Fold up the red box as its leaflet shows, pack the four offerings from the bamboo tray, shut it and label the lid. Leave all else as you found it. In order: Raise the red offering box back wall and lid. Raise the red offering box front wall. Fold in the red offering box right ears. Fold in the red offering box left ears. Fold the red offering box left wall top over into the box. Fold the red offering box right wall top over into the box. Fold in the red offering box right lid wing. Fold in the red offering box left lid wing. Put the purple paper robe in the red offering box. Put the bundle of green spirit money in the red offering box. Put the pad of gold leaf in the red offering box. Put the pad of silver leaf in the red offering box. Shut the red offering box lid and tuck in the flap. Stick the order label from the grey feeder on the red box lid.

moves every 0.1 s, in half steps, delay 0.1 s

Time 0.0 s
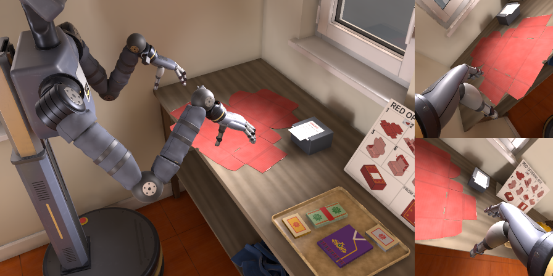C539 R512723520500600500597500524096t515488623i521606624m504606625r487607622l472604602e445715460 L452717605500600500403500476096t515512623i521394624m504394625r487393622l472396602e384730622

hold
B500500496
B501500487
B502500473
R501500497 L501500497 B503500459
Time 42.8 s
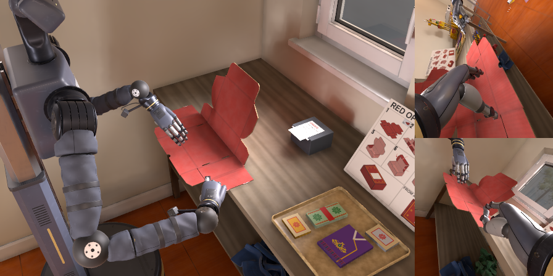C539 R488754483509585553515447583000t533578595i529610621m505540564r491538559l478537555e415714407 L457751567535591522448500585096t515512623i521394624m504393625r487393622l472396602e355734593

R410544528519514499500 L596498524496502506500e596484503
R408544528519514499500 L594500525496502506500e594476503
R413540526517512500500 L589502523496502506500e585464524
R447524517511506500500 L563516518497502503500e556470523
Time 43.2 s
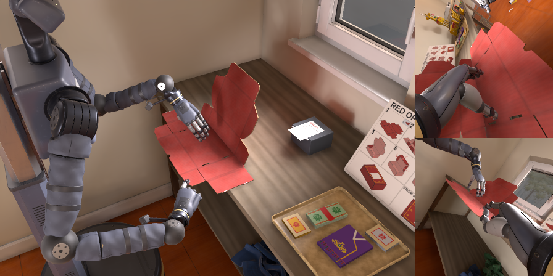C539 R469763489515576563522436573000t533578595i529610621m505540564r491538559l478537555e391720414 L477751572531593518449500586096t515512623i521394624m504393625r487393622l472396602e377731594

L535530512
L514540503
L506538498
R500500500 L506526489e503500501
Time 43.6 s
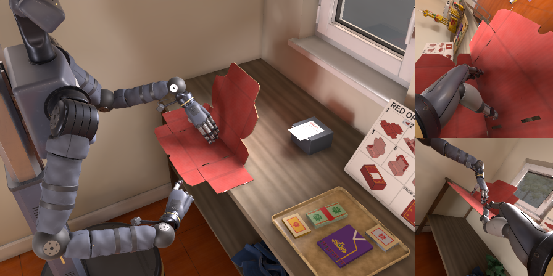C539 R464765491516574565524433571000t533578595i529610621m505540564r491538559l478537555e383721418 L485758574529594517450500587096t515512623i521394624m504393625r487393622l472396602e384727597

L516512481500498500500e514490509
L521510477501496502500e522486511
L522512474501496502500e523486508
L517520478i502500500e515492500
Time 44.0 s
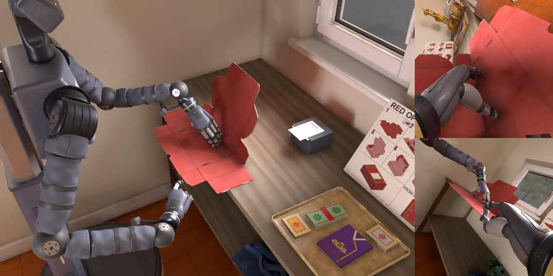C539 R464765491516575565523433571000t533578595i529610621m505540564r491538559l478537555e384721418 L489759570530594517448501586096t515513623i519394624m504393625r487393622l472396602e388725598

L508528488
L502528495i503500500
Lt501496501i504500500
hold
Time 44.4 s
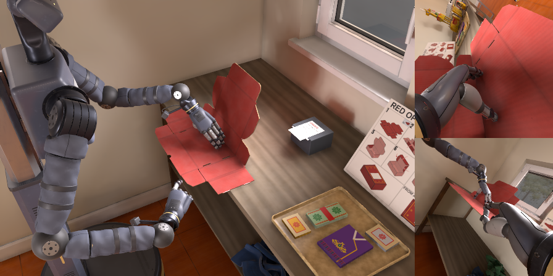C539 R464765491516574565523433571000t533578595i529610621m505540564r491538559l478537555e384721418 L490760568531594516448503585096t514515622i518395624m504393625r487393622l472396602e389724598

Lt502495502i505500500
Lt502493502i505501501
Li506502501
R506502500 Lt502492502i506503501
R509502501 L499528498504500505500t503492503
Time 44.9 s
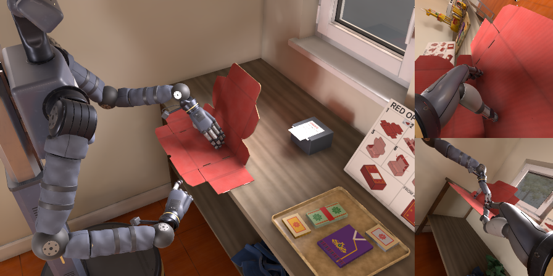C539 R464765491516574565523433571000t533578595i529610621m505540564r491538559l478537555e384721418 L490759568531594516448503585096t514516622i519395624m504393625r487393622l472396602e389724598

Lt503491503i506505502
Lt503491503i505508503
Lt503490503i505509503
Li505508502
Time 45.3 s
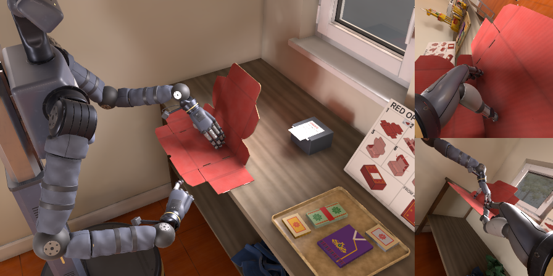C539 R465765491516574565523433571000t533578595i529610621m505540564r491538559l478537555e384722418 L490759568532593516448503585096t514515622i520395624m504393625r487393622l472396602e389724598

hold
Lt503491502
R504502500 Li505509503
Lt503492502i505510503
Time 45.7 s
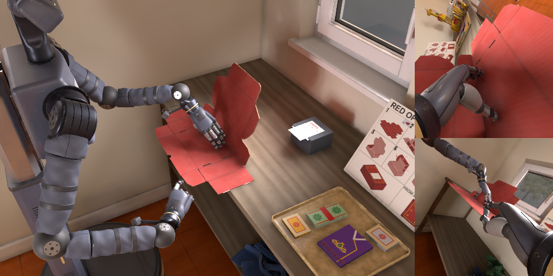C539 R464765491516574565523433571000t533578595i529610621m505540564r491538559l478537555e384722418 L490759568532593516448503585096t514514622i520396624m504393625r487393622l472396602e389724598

Li505511503
Lt503494501
Lt503495501
hold
Li505511502
Lt504495501
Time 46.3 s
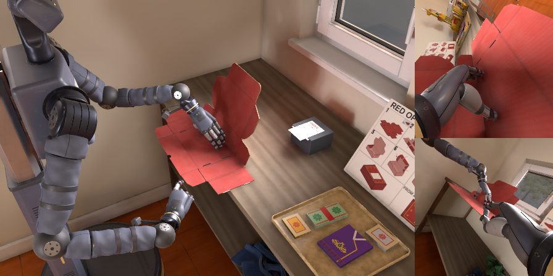C539 R465765491516574565523433571000t533578595i529610621m505540564r491538559l478537555e384722418 L491759568532593516447503585096t514513622i521397625m504393625r487393622l472396602e389724598

hold
Li505512503
hold
Lt505495502
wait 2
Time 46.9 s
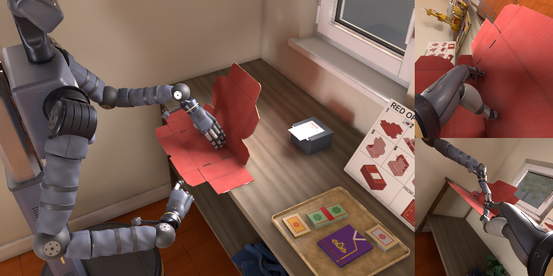C539 R465765491516574565523433571000t533578595i529610621m505540564r491538559l478537555e384722418 L491759567532593516448503585096t515513622i521398625m504393625r487393622l472396602e389724598

Lt505495501
hold
Lt505496501i504511502
Lt505496501
Lt505496501
hold
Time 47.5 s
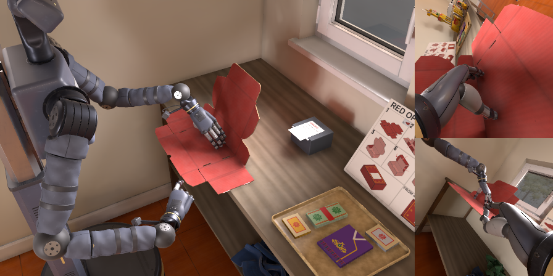C539 R465765491516574565523433571000t533578595i529610621m505540564r491538559l478537555e384722418 L491759567532593516448503585096t515512622i521398625m504393625r487393622l472396602e389724598

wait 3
Li503511503
R497504508
R476512538500502500500
R460522566500504500500 L494534502e499498509
R467538569500504500500 Lt506496501e501494514
R483554559 L493536505
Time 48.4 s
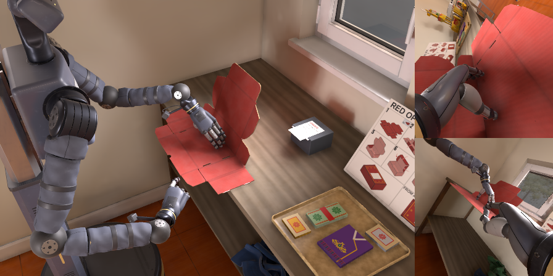C539 R460767498517574565524433570000t533578595i529610621m505540564r491538559l478537555e380723422 L491759567532593516448503585096t515513622i521399626m504393625r487393622l472396602e389724599

R495564552
R504562548
R519536553 L494538502i504510502
R532508558
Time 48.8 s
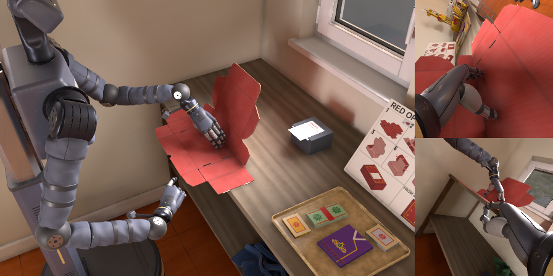C539 R457779509518574565525433570000t533578595i529610621m505540564r491538559l478537555e381729433 L491759567532593516448503585096t515512622i521398625m504393625r487393622l472396602e390723600

R532488552e531514513
R522472539e521504498
R512450519496502501500i499500500e509492475 Lt507495501i504511502
R508432510493500505500
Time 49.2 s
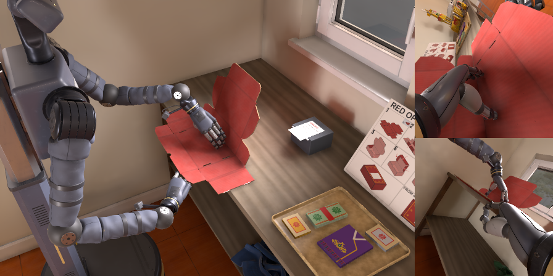C539 R462778520518574565524433570000t533578595i529609621m505540564r491538559l478537555e386732436 L491759567532593516448503585096t514512622i520398625m504393625r487393622l472396602e390723600

R513422506490498506500r499499500 Li504512503
R525424507486498508500i500503499 Li504513503
R543436515480494510500 Li504513503
R556450521477492513500i500505498 Li505511502
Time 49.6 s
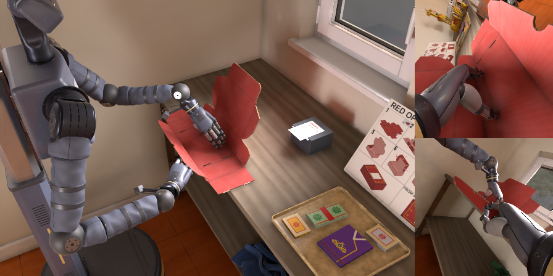C539 R464763521515580559526440575000t533578595i529607622m505540564r490537559l478537555e393728426 L491759567532593516448503585096t514512622i520398625m504393625r487393622l472396602e390723600

R565464523474494517500e599510521 Lt506495501
R565480523471496518500i499507498e595514537
R559496524469502519500i498508497l500500499 Li504513503
R549508519473506519500i497509497
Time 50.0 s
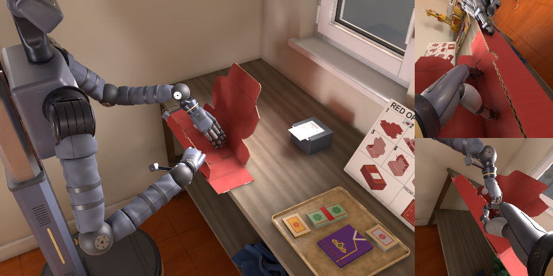C539 R475755525503590543527458587000t533578595i531605623m505540564r490537559l478537555e414730428 L491759567532593516448503585096t514512622i521398625m504393625r487393622l472396602e390723600

R530510511484506513500i496508497 Lt505495501
R515508505i496506498 Li505511503
Ri496504499l500500501
Ri496503499 Li505511502
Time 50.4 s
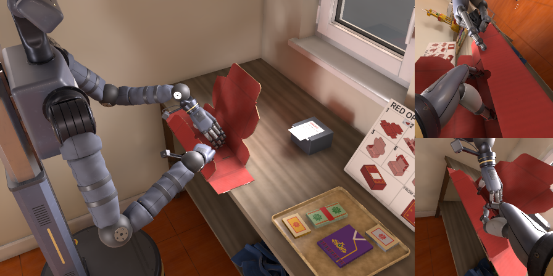C539 R480755527497595531531471591000t533578595i530612621m505540564r490537559l478537554e423731434 L491759567532593516448503585096t514512622i520398625m504393625r487393622l472396602e390723600

hold
Ri496502498 Li505510502
Li505511503
Ri495502499 Li505513503
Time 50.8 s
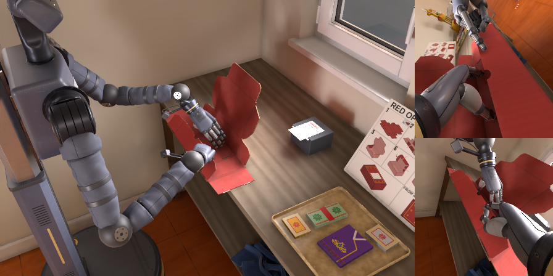C539 R480755527497595531531471591000t533578595i530612621m505540564r490537559l478537555e423731434 L491759567532593516447503585096t514512622i521398625m504393625r487393622l472396602e390723600

Li505512503
R502506499503502501500 Li505511502
R487502490512498493500i496501500 Lt505495501
R470500478525496486500
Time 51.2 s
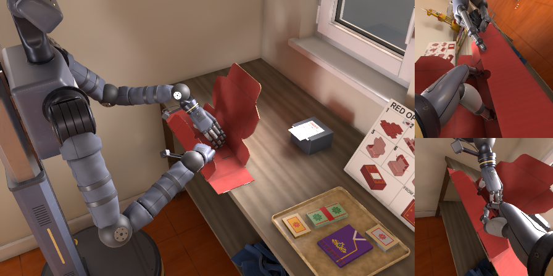C539 R480755527497595532531470590000t533578595i528612620m505540564r490537559l478537555e423731433 L491759567532593516447503585096t514512622i521398625m504393625r487393622l472396602e390723600

R457510461530500484500i498499500 Li505512503
R457522446529506486500i498498501 Li505513503
R468532431524508490500i499498501e408474453
R483534429519506493500i500498501 Li506511502
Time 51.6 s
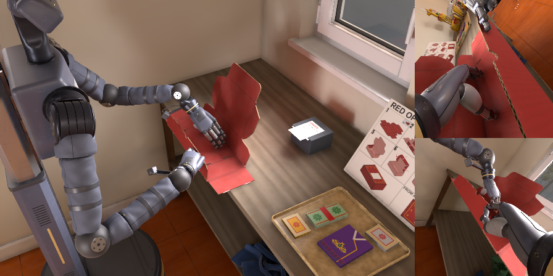C539 R472755520508586550526450583000t533578595i526612620m505540564r490537559l478537555e407727422 L491759567532593516447503585096t514512622i521398625m504393625r487393622l472396602e390723600

R494524457509504496500i503498501
R501512487
Li505513503
Ri501500500
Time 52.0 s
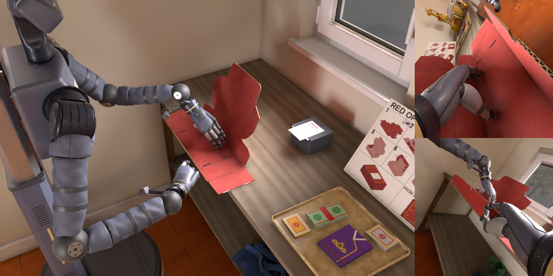C539 R469759511513581557526442577000t533578595i528610622m505540564r490537559l478537555e397724418 L491759567532593516447503585096t514512622i521398625m504393625r487393622l472396602e390723600

hold
R503502501500500500500 Li505512503
hold
Li505511502
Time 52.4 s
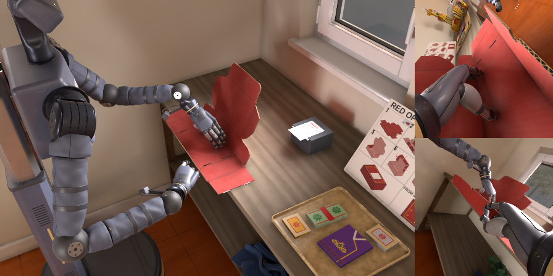C539 R469760511513581557526442577000t533578595i529610622m505540564r490537559l478537555e397724418 L491759567532593516447503585096t514512622i521398625m504393625r487393622l472396602e390723600

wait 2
Li505512503
Li505513503
hold
Li505511502
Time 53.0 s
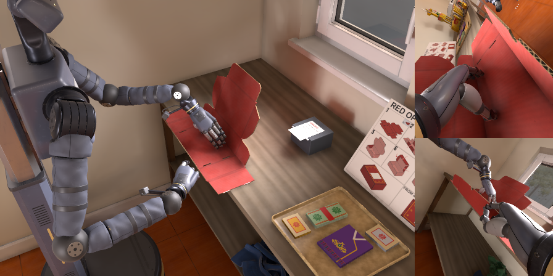C539 R469759511513581557526442577000t533578595i529610622m505540564r490537559l478537555e397724418 L491759567532593516447503585096t514512622i521398625m504393625r487393622l472396602e390723600

hold
hold
Li505511503
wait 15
R482472488491502504500 L490502506t503489504i503511503m500504500r500503500l500502501
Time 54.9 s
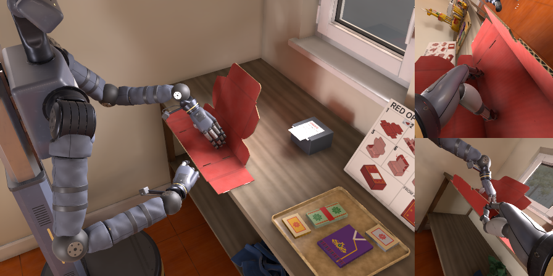C539 R469759511513581557526442577000t533578595i529610622m505540564r490537559l478537555e397724418 L491759567532593516447503585096t514512622i521398625m504393625r487393622l472396602e390723600

R465442473483506505500 L485466510t501478503i501514501m500512500r500512500l500509504
R487432456484508504500 L485434510501498504500i499511500m500512500r500512500
R518440443491510504500 L483416507498492501500t498490500m500512500r500512500
R541448436494510502500 L473432502490474497500t499493499i499504498m500512500r500512500l501506503
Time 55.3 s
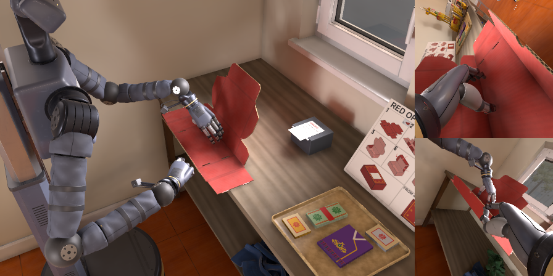C539 R466750505513586549531450581000t533578595i529610622m505540564r490537559l478537555e395717409 L488752569529594517447501585072t516494625i522412627m504403625r488403622l472403606e389722603

R549458439496510501500e514474475 L463452500483454496500t500492499i500508499m500512500r500512500l501513503
R533476463e508488488 L455466496477444496500t500491500i500510500m500512500r500512500l500517503
R510492487498502501500e503496497 L455472496476442494500t500497500i500511500m500512500r500511500l500514501
L455476496476442494500t500498500i500505500m500505500r500505500l500504500
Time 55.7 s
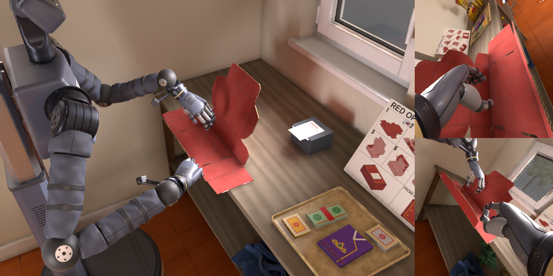C539 R474741493515588545537453580000t533578595i529610622m505540564r490537559l478537555e398711403 L481740569527595514425511565052t515485624i521418625m504417625r488417622l473416609e382726602

L455474494476442494500t500498500i500504500m500504500r500504500l500502500
L455476494476440494500r500502500l500501500e455530451
L457476496476440494500t500495499i500504499m500503499e462522464
L457476496476442494500t501482497i499511498m500506499e470514473
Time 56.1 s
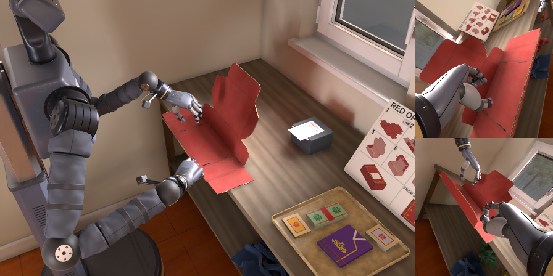C539 R474741493515588545537453580000t533578595i529610622m505540564r490537559l478537555e398711403 L471734568526596509406524523043t515482624i521425626m504425625r488424622l472422609e370733592

L459476495478446494500t500496500i500503500m500501500e477510475
L474486495486466497500t500504501i500497501m500499501e488506486
L491496499496488500500
hold
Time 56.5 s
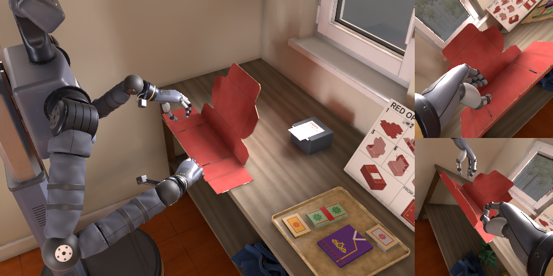C539 R474741493515588545537453580000t533578595i529610622m505540564r490537559l478537555e398711403 L463729567528596504405528484032t515475624i521429625m504427625r488425622l472423609e365736587

hold
hold
L499500498
R497500499
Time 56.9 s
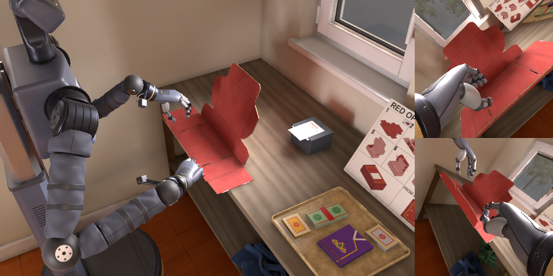C539 R474741493515588545537453580000t533578595i529610622m505540564r490537559l478537555e398711403 L463729567528596504405528484040t515481625i521426626m504426626r488425622l472423609e365736587

R496500500
hold
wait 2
B500500499
B500500494
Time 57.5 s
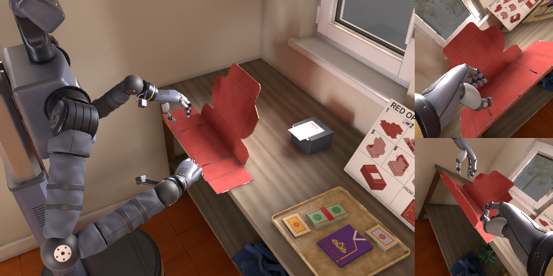C539 R473741493515588545537453580000t533578595i529610622m505540564r490537559l478537555e397711403 L463729567528596504405528484040t515481625i521426626m504426626r488425622l472423609e365736587

B500500487
B500500479
R501500497 B500500472
B500500465
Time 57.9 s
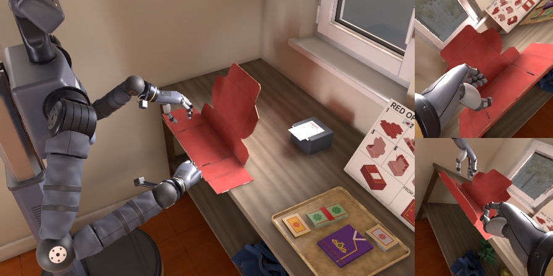C539 R473741489516588544540453579000t533578595i529610622m505540564r490537559l478537555e394711402 L465729563528596503405528487040t515481625i521426626m504426626r488425622l472423609e368736587

R499500498 B500500458
L501500497 B500500452
B500500446
B500500441
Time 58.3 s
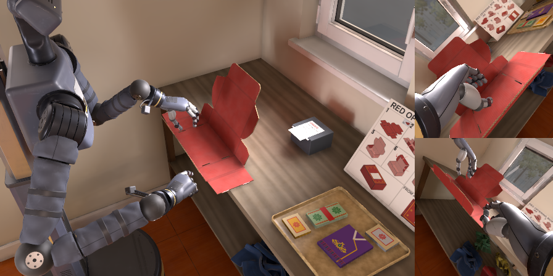C539 R470741476522588542549453574000t533578595i529610622m505540564r490537559l478537555e381711399 L471730550528596500404528499040t515481625i521426626m504426626r488425622l472423609e378736585

B500500436
B500500432
R499500498 B500500428
B500500424
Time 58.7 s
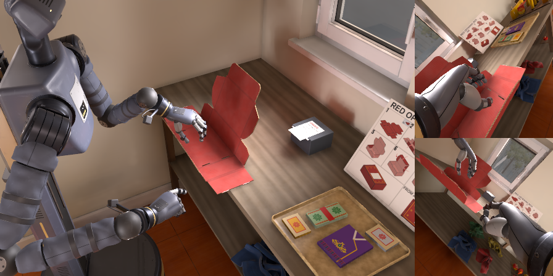C539 R462741456529588537562453563000t533578595i529610622m505540564r490537559l478537555e360711398 L478730529528596494406528517040t515481625i521426626m504426626r488425622l472423609e392736581

R498500501500502500500 B500500421
B500500419
B500500417
L500500500 B500500416
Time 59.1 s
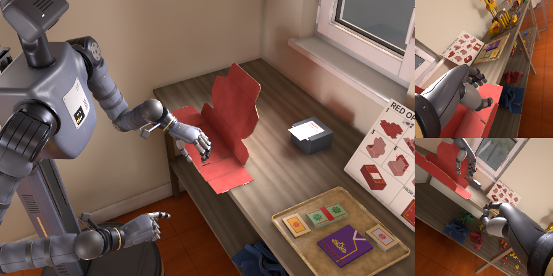C539 R447741434537588529575453546000t533578595i529610622m505540564r490537559l478537555e333711402 L479730502525596488412528539040t515481625i521426626m504426626r488425622l472423609e409736572

R499500498 B500500415
B500500416
R500500500 B500500417
B500500418
